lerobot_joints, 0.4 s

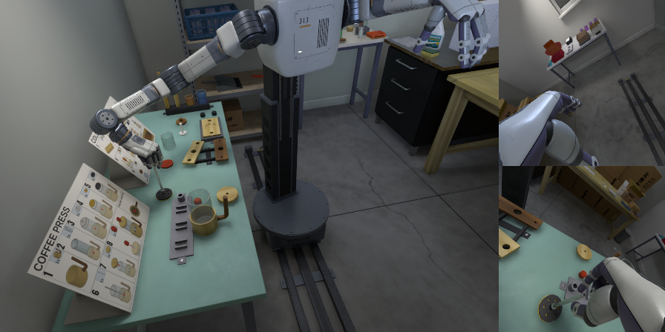R joints -45 45 65 71 92 -106 -114, 113 -656 153, 0 0 -100, 46 89 0, 8, tips 15 30 124, 15 63 125, 7 43 74, -10 40 66, -22 39 59. L joints 105 12 -74 80 66 -97 63, 610 -13 544, 0 0 -100, -100 0 0, 96, tips 15 12 123, 21 -106 124, 4 -106 125, -13 -107 122, -28 -104 102. Torso joints 780. Base. Camera 1015 -647 776, -72 29 -63, 43 90 -8
{"right_j1.pos": -45.4, "right_j2.pos": 45.2, "right_j3.pos": 64.8, "right_j4.pos": 71.4, "right_j5.pos": 92.1, "right_j6.pos": -105.7, "right_j7.pos": -114.2, "right_grip.pos": 8, "right_thumb_x.pos": 14.6, "right_thumb_y.pos": 30.1, "right_thumb_z.pos": 124.3, "right_index_x.pos": 15.2, "right_index_y.pos": 63.0, "right_index_z.pos": 125.2, "right_middle_x.pos": 6.6, "right_middle_y.pos": 43.0, "right_middle_z.pos": 74.3, "right_ring_x.pos": -9.7, "right_ring_y.pos": 39.9, "right_ring_z.pos": 65.8, "right_little_x.pos": -21.6, "right_little_y.pos": 39.0, "right_little_z.pos": 59.1, "left_j1.pos": 104.5, "left_j2.pos": 12.2, "left_j3.pos": -73.6, "left_j4.pos": 79.8, "left_j5.pos": 66.3, "left_j6.pos": -96.5, "left_j7.pos": 63.1, "left_grip.pos": 100, "left_thumb_x.pos": 15.1, "left_thumb_y.pos": 12.0, "left_thumb_z.pos": 123.1, "left_index_x.pos": 21.1, "left_index_y.pos": -105.7, "left_index_z.pos": 124.2, "left_middle_x.pos": 4.0, "left_middle_y.pos": -106.2, "left_middle_z.pos": 125.3, "left_ring_x.pos": -12.5, "left_ring_y.pos": -106.9, "left_ring_z.pos": 121.6, "left_little_x.pos": -28.1, "left_little_y.pos": -104.4, "left_little_z.pos": 102.2, "t1.pos": 779.8, "forward.pos": 0.0, "left.pos": 0.0, "turn_left.pos": 0.0}

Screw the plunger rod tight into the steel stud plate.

{"right_j1.pos": -45.8, "right_j2.pos": 45.9, "right_j3.pos": 64.1, "right_j4.pos": 70.6, "right_j5.pos": 92.6, "right_j6.pos": -105.9, "right_j7.pos": -115.6, "right_grip.pos": 8, "right_thumb_x.pos": 14.6, "right_thumb_y.pos": 30.0, "right_thumb_z.pos": 124.4, "right_index_x.pos": 14.8, "right_index_y.pos": 62.7, "right_index_z.pos": 125.1, "right_middle_x.pos": 6.5, "right_middle_y.pos": 43.1, "right_middle_z.pos": 74.5, "right_ring_x.pos": -9.8, "right_ring_y.pos": 39.9, "right_ring_z.pos": 65.9, "right_little_x.pos": -21.4, "right_little_y.pos": 39.0, "right_little_z.pos": 59.2, "left_j1.pos": 104.5, "left_j2.pos": 12.2, "left_j3.pos": -73.7, "left_j4.pos": 79.7, "left_j5.pos": 66.2, "left_j6.pos": -96.5, "left_j7.pos": 63.0, "left_grip.pos": 100, "left_thumb_x.pos": 15.1, "left_thumb_y.pos": 12.0, "left_thumb_z.pos": 123.1, "left_index_x.pos": 21.1, "left_index_y.pos": -105.7, "left_index_z.pos": 124.2, "left_middle_x.pos": 4.0, "left_middle_y.pos": -106.2, "left_middle_z.pos": 125.3, "left_ring_x.pos": -12.5, "left_ring_y.pos": -106.9, "left_ring_z.pos": 121.6, "left_little_x.pos": -28.1, "left_little_y.pos": -104.4, "left_little_z.pos": 102.2, "t1.pos": 779.9, "forward.pos": -0.2, "left.pos": 0.0, "turn_left.pos": 0.0}
